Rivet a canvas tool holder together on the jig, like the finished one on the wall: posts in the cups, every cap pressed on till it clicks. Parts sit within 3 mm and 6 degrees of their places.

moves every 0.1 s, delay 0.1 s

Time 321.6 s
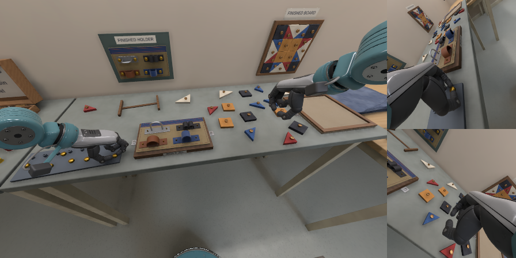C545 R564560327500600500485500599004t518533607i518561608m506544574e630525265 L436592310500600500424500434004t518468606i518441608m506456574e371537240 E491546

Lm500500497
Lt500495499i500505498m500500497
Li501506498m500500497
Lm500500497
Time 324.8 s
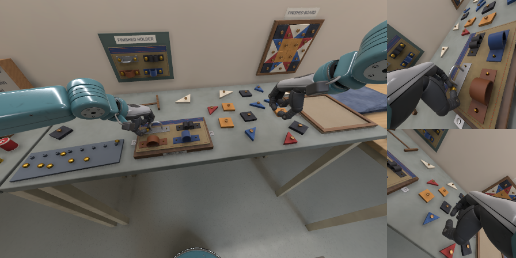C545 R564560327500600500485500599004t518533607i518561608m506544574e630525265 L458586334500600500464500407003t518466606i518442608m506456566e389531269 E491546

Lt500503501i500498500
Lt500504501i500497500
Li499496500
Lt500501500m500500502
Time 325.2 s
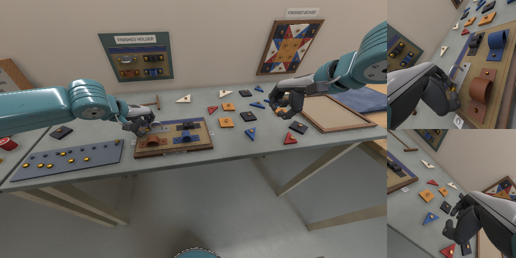C545 R564560327500600500485500599004t518533607i518561608m506544574e630525265 L458586334500600500464500407008t518470607i518439608m506456566e389532269 E491546

L500499500m500501505
L500495500t500499500m500500505
L500492500m500500505
L498491501m500500502
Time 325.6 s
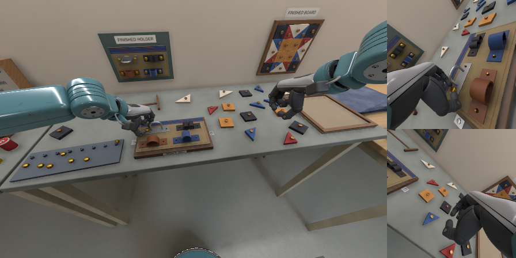C545 R564560327500600500485500599004t518533607i518561608m506544574e630525265 L458585334500600500464500407009t518470607i518436608m506456571e389531269 E491546

L497492501m500500502
L497495501m500500502
hold
hold
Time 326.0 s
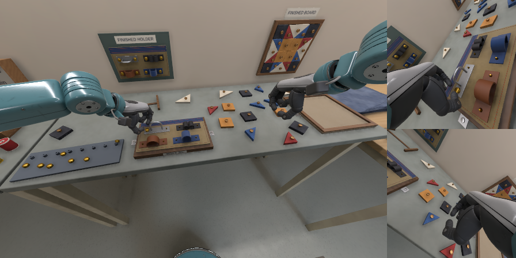C545 R564560327500600500485500599004t518533607i518561608m506544574e630525265 L457582334500600500464500407009t518470607i518436608m507456574e388530268 E491546

Lt500497500i501504500
Lt500495500i501506500
hold
Li501506499
Li501506500
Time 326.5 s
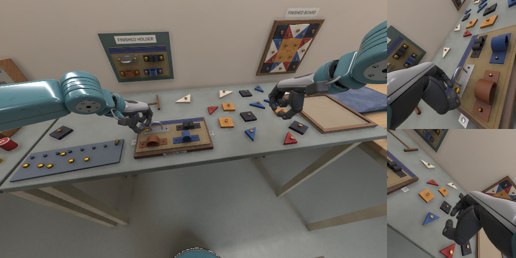C545 R564560327500600500485500599004t518533607i518561608m506544574e630525265 L457582334500600500464500407002t518466607i519442608m507456574e388530268 E491546

Lt500498500
Lt500498500i500505500
Lt500497499i500503499
Lt500497499
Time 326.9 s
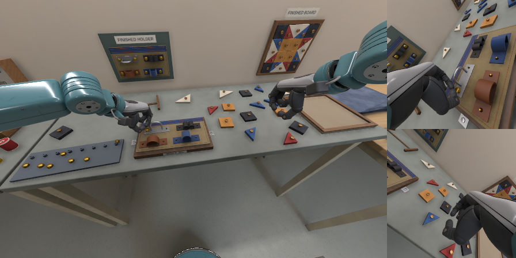C545 R564560327500600500485500599004t518533607i518561608m506544574e630525265 L457582334500600500464500407000t518464607i519448608m507456574e388530268 E491546

Lt500496500
Lt500496500
Lt500496500
Lt500499499i500502499
L500501500t500499498i500503498m500500497
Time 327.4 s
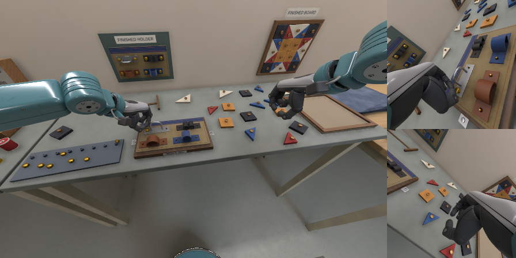C545 R564560327500600500485500599004t518533607i518561608m506544574e630525265 L457582334500600500464500407000t518460607i519448608m507456574e388530268 E491546

L502505499
L503509499t500498499m500500497
L502511499m500500497
L501511500m500500497
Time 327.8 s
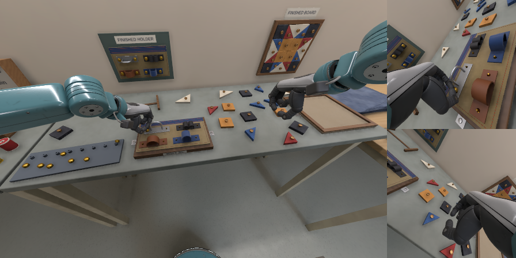C545 R564560327500600500485500599004t518533607i518561608m506544574e630525265 L457584334500600500464500407000t517461606i519449607m507456571e389531269 E491546

L500514499t502490495i502509495
L500517499t503481489i504517489m500500498
L499517499t504477484i505520485m500500497
Lt504477485
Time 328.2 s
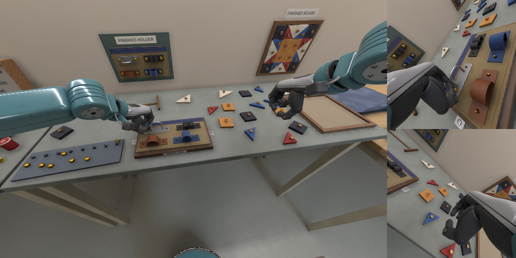C545 R564560327500600500485500599004t518533607i518561608m506544574e630525266 L458585335501600502464502407000t517460605i520450606m507456568e388532269 E491546

Lm500500497
Lm500500497
hold
L499516498m500499498
L499508498
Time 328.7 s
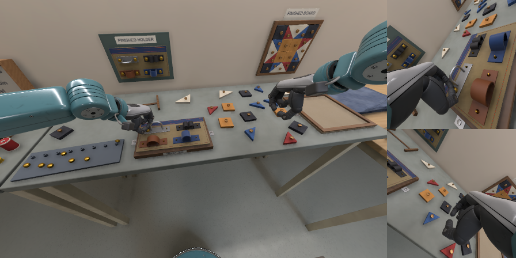C545 R564560327500600500485500599004t518533607i518561608m506544574e630525266 L458585335501600502464502407000t517460604i520450606m507456564e388532269 E491546

L498499498e501493500
L490491493499501501500t503484490i503514490m500500502
L479485487500502501500t501498498i500499498m500501505
L468487480500504500500t500511500i498487500m499500507
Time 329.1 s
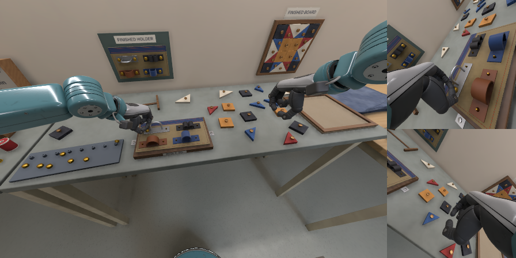C545 R564560327500600500485500599004t518533607i518561608m506544574e630525265 L456584333500600500463500407000t517459606i519450607m507455563e387530267 E491546

L460495475500505500500t500513501i498485501m499501504
L455500473500505500500m500500502
L454500472500505500500m500500502
L455500473499505500500m500501505
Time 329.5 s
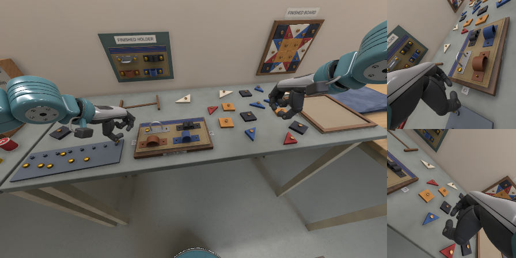C545 R564560327499600500485500599004t518533607i518561608m506544574e630525265 L440581323500600501458501409009t517470606i518436607m506456569e376531251 E491546

L455501473499505500500
L456502473499505500500m500500503
L458504474500505501500
L471510483500504501500
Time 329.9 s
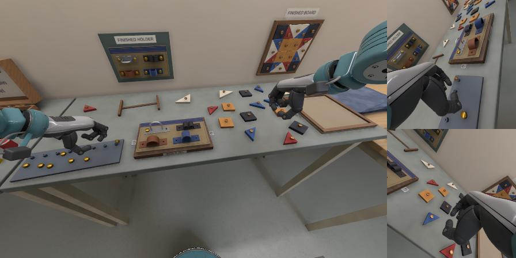C545 R564560327499600500485500599004t518533607i518561608m506544574e630525265 L421581311501600500451501413011t517472606i518434608m506457574e368534230 E491546

L486515492
L496513498
hold
hold
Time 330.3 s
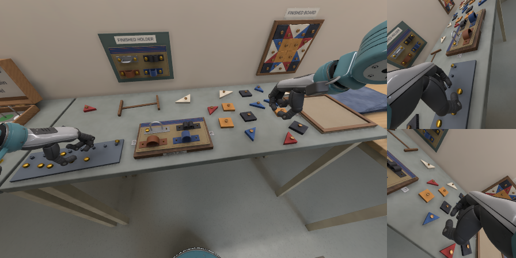C545 R564560327500600500485500599004t518533607i518561608m506544574e630525265 L413585306500600500448500415012t517472606i518434608m506456574e367536222 E491546

hold
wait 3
L502506500500503500500
L504513500500505500500
L503516500500504500500
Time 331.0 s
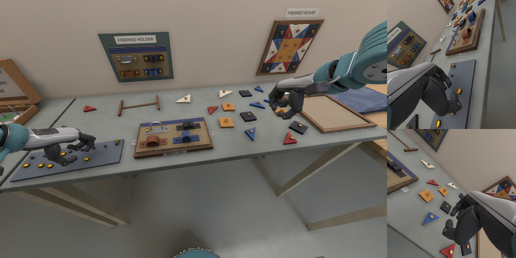C545 R564560327500600500485500599004t518533607i518561608m506544574e630525265 L413586306500600501447500415012t517472606i518434608m506456574e367536222 E491546

L501513500
L500508499
hold
hold
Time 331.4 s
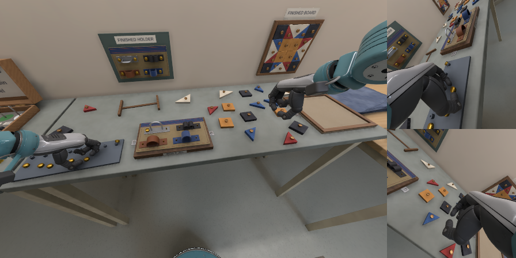C545 R564560327500600500485500599004t518533607i518561608m506544574e630525265 L414592306500600501444500417012t517472606i518434608m506456574e367537223 E491546

Lt500497500i500503500
Lt500495500i500505500
hold
Li500505500
Lt500498500i500505500
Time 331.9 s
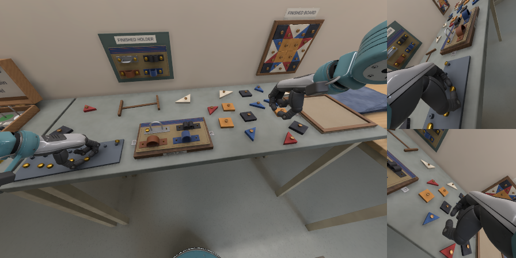C545 R564560327500600500485500599004t518533607i518561608m506544574e630525265 L414592306500600501444500417005t517468607i518438608m506456574e367537223 E491546

Li501505500
Lt500502499i500501499
Lt501499498i501502498m500500498
L500501500t501496497i501503497m500500497
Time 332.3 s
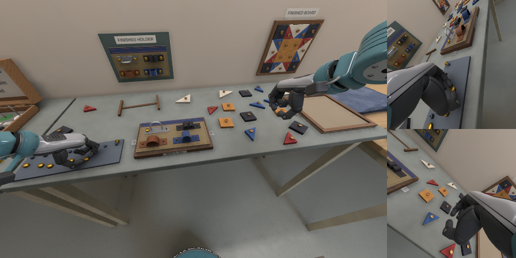C545 R564560327500600500485500599004t518533607i518561608m506544574e630525265 L414592306500600501444500417004t517468606i518441608m506456574e367537223 E491546

Li501504498m500500497
Lt500495498i500505498m500500497
Lm500500497
Lm500500497
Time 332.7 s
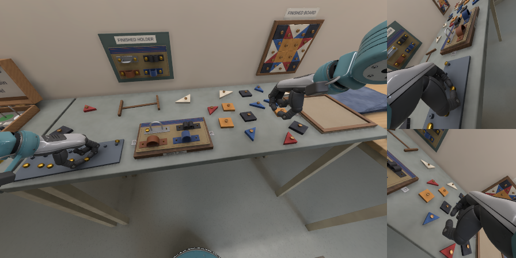C545 R564560327500600500485500599004t518533607i518561608m506544574e630525265 L414592306500600501444500417003t518467606i518441607m506456570e367537223 E491546

Lm500500497
hold
L500499500t500496498i501506498m500500497
L501491500
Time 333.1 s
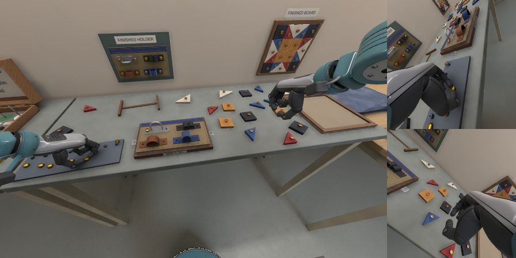C545 R564560327500600500485500599004t518533607i518561608m506544574e630525265 L414592306500600501444500417003t518466606i518441608m506456567e367537223 E491546

L503481501m500500497
L512471503500499500500e501490509
L524467506500498500500
L537476509499497500500m500499499
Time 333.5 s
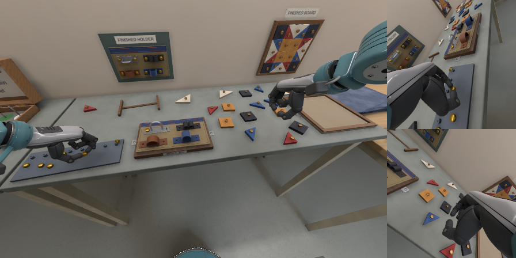C545 R564560327500600500485500599004t518533607i518561608m506544574e630525265 L418583307500600501444500417002t518466606i518442608m506456564e368535224 E491546

L546490511499496500500
L549497512500495500500
L550500512501495499500
L551500512500495499500e519490545
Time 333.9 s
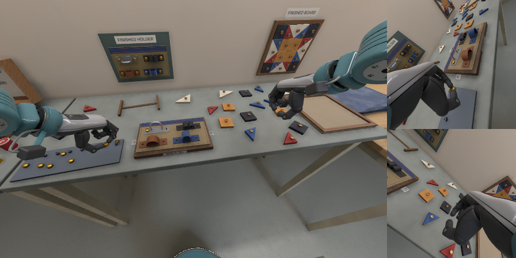C545 R564560327500600500485500599004t518533607i518561608m506544574e630525265 L437578312499600500450500414003t518466606i518442608m506455563e371531239 E491546

L551500512500495500500
L550500512501495500500
L550500511500495499500
L550500512500496499500e536493542
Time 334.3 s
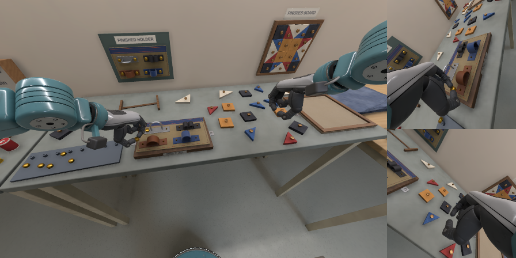C545 R564560327500600500485500599004t518533607i518561608m506544574e630525265 L458578317500600500456500410003t518466606i518442608m506455563e381528259 E491546

L550500512500496500500e539491539
L549501511501495500500
L544503510501495500500
L530509507
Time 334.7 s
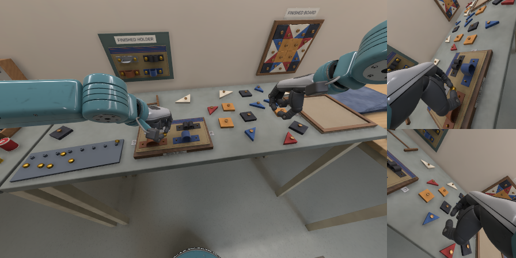C545 R564560327500600500485500599004t518533607i518561608m506544574e630525265 L479578322500600500462500407003t518466606i518442608m506455563e397525276 E491546

L514513504
L504510501
hold
hold
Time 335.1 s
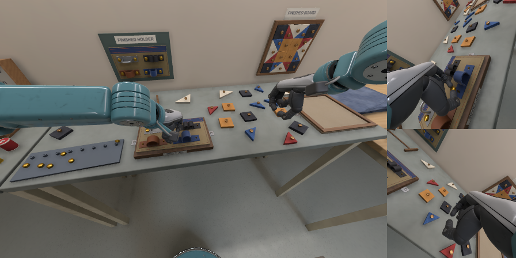C545 R564560327500600500485500599004t518533607i518561608m506544574e630525265 L485582323500600500464500407003t518466606i518442608m506455563e405528281 E491546

hold
L499500500
hold
hold
hold
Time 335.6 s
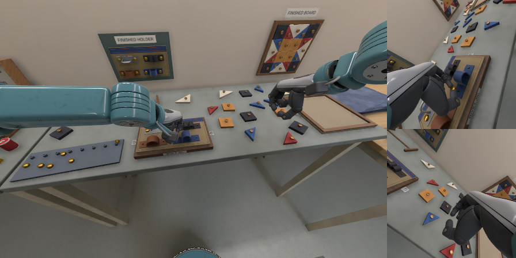C545 R564560327500600500485500599004t518533607i518561608m506544574e630525265 L485582323500600500463500407003t518466606i518442608m506455563e405528281 E491546

L501504499
L501509499
L501510499
L501508499t500497498i501505497
L500504500t500499499i500502499
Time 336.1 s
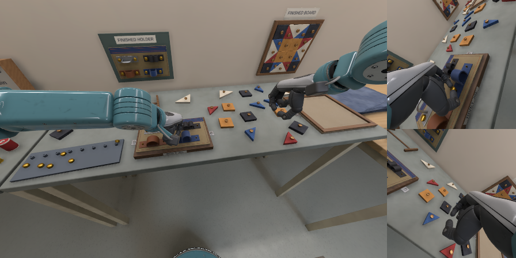C545 R564560327500600500485500599004t518533607i518561608m506544574e630525265 L485585323500600500463500407003t518466606i518442608m506455563e405529282 E491546

L500502500t500501500i500499500
Lt500502500
Lt500503500i500498500
Lt500503501i500497500
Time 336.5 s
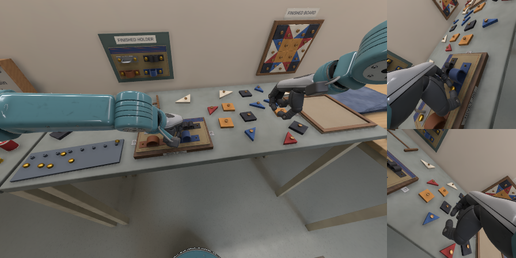C545 R564560327500600500485500599004t518533607i518561608m506544574e630525265 L486586323500600500463500407004t518467606i518441608m506455563e405530282 E491546

Lt500503500i500496500
Lt500501500i499496500m500501502
L500499500i500498500m500501506
L500495501t500499500m500502507
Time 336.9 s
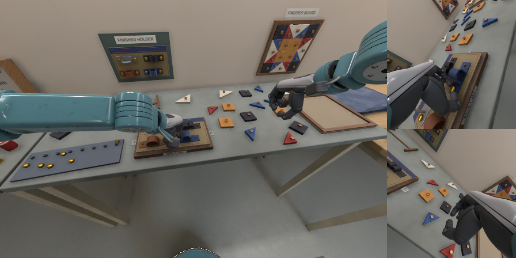C545 R564560327500600500485500599004t518533607i518561608m506544574e630525265 L486586323500600500463500407010t518471606i518437608m506455563e405530282 E491546

L499491501m500501507
L498490501m500500505
L497492501m500499504
L497496501
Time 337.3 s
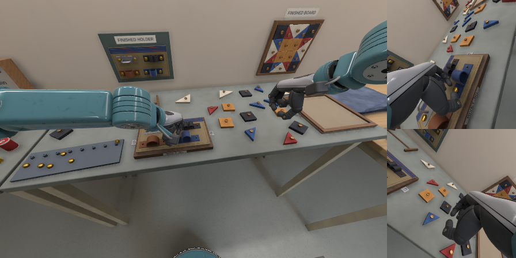C545 R564560327500600500485500599004t518533607i518561608m506544574e630525265 L485584323500600500463500407008t518470606i518436608m506457572e405529281 E491546

hold
L500500500
Lt500497500i500503500
Lt500495500i500505500
Li500505500
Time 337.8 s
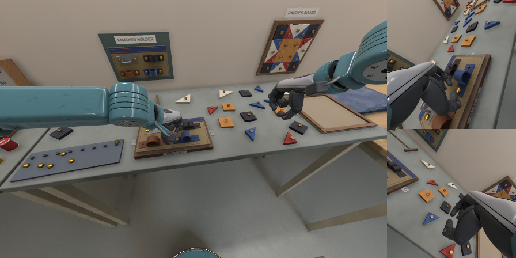C545 R564560327500600500485500599004t518533607i518561608m506544574e630525265 L485582323500600500463500407008t518469606i518436608m506456574e404528281 E491546

Li501505500
Li501505500
Lt500499500i501505500
Lt499498500i500505499
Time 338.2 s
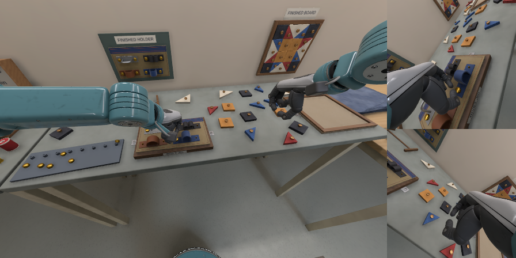C545 R564560327500600500485500599004t518533607i518561608m506544574e630525265 L485582323500600500463500407000t518465606i519443608m506456574e404528281 E491546

Lt500497500i500505499
Lt500497500
Lt500497500i500502500
Lt500496500
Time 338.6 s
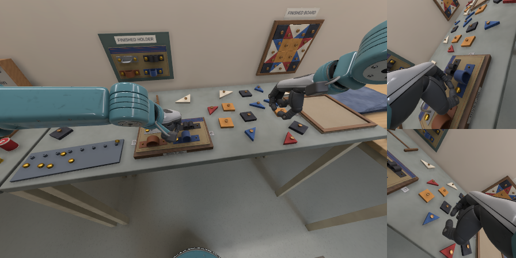C545 R564560327500600500485500599004t518533607i518561608m506544574e630525265 L485582323500600500463500407000t518462606i519448608m506456574e404528281 E491546

Lt500496500
Lt500500499
Lt500498498i500503498m500500498
Li501503498m500500497
Lm500500497
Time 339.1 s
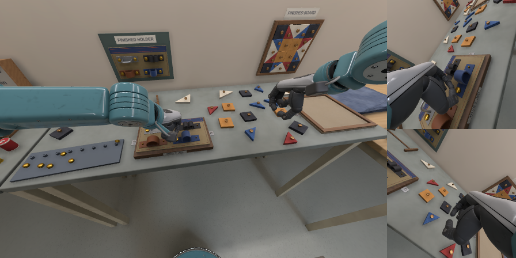C545 R564560327500600500485500599004t518533607i518561608m506544574e630525265 L485582323500600500463500407000t517460606i519449608m507456573e404528281 E491546

L502504499m500500497e502499501
L503509498m500500497e503501502
L503511499
L501512499
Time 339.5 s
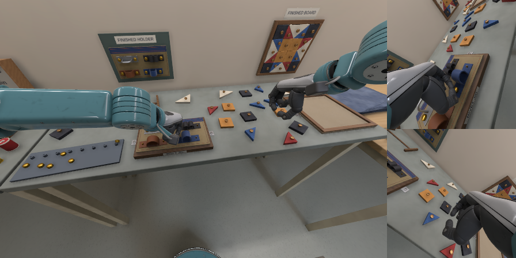C545 R564560327500600500485500599004t518533607i518561608m506544574e630525265 L485584323500600501463501407000t517460606i520449607m507456569e405528281 E491546

L500514499t501494498i500506498
L500517499t502485492i502513492
L499517499t504478486i504519486m500500498
Lt505477485i505520485m500500497
